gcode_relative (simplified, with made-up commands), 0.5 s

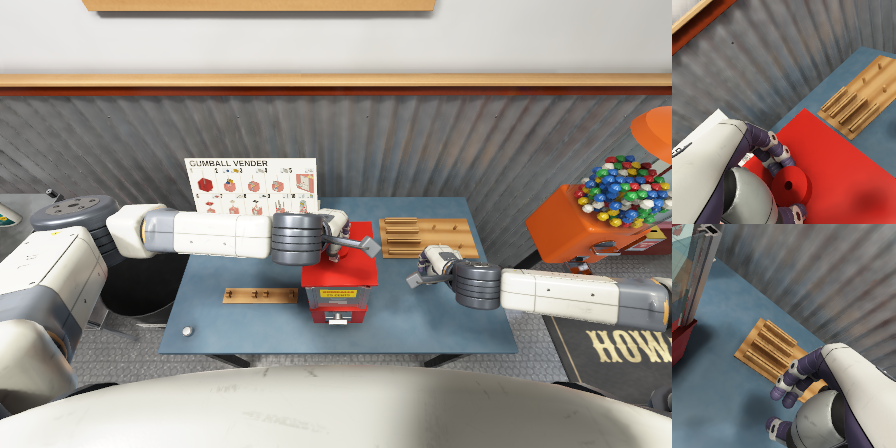R 399 -230 222, 0 0 -100, 100 0 0, 15, tips 15 32 124, 23 62 126, 6 62 126, -10 40 66, -21 39 60. L 411 -7 344, -3 -11 -99, -97 24 0, 33, tips 15 -22 124, 24 -69 125, 6 -70 125, -10 -43 56, -22 -42 51. Base. Head 0 56. Camera 121 -1 863, 56 0 -83, 0 -100 0

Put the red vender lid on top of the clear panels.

T1 G91 G1 X0.0 Y0.0 Z0.0 A0.0 B0.0 C0.0 S14.9
T2 G91 G1 X-0.4 Y-0.3 Z-9.5 A0.0 B0.0 C0.0 S17.9
